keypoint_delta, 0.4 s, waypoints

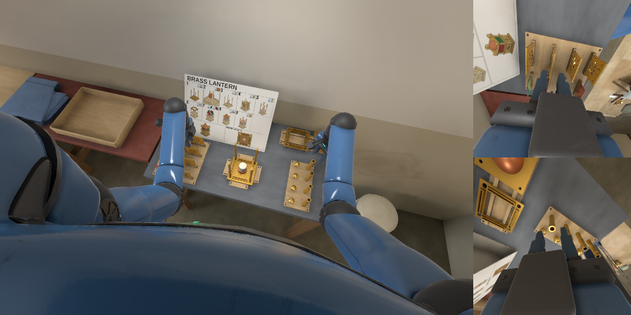R 347 797 409, 0 100 0, 50 0 -86, 34. L -211 803 480, 0 100 0, -26 0 -97, 22. Base. Camera 940, 0 89 45, 100 0 0

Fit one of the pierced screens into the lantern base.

R500500501 L512513554 B500500500
